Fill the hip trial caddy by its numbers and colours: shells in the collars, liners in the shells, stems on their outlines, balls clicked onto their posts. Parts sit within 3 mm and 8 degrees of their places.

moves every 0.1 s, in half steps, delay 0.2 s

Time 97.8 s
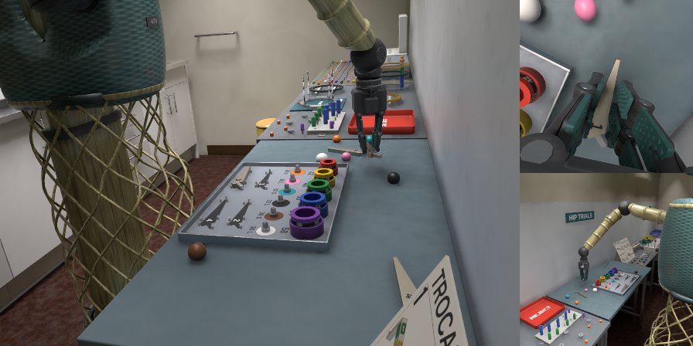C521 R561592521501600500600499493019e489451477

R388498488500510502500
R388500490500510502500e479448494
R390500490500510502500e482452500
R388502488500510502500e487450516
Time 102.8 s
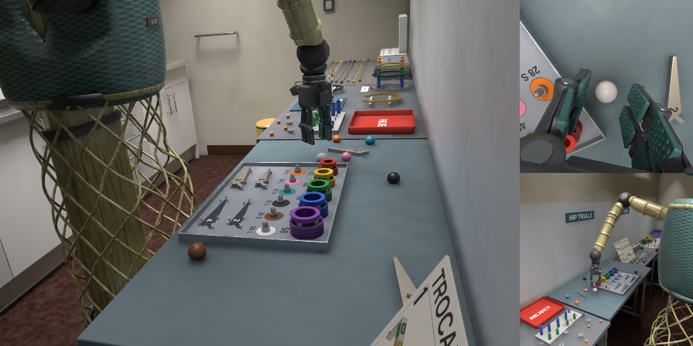C521 R536591547499600500583501556046e491441488

R565510552500462498500
R544514533500480498500e515542519
R522510514500492498500
R507504504
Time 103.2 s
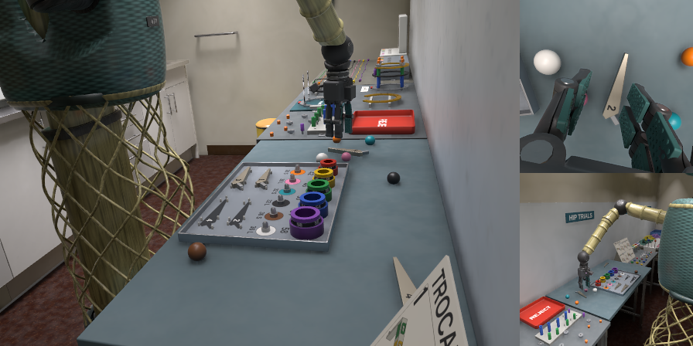C521 R551592558499600500562501578046e495450493

hold
hold
hold
hold
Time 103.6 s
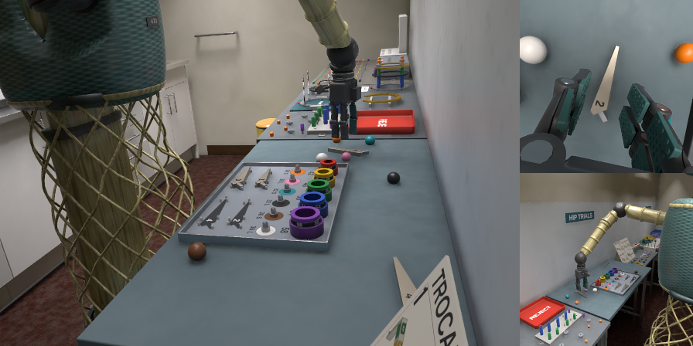C521 R554593560500600500559500581046e496453494

R500516500
R500532502
R500548502
R500552500
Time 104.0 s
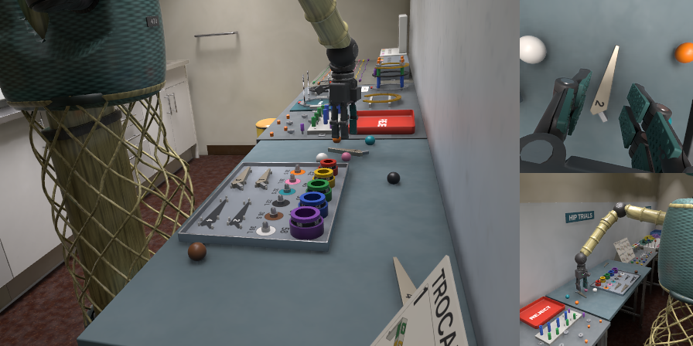C521 R554595560500600500559500581046e496454494

R498544502
R500528500
hold
hold
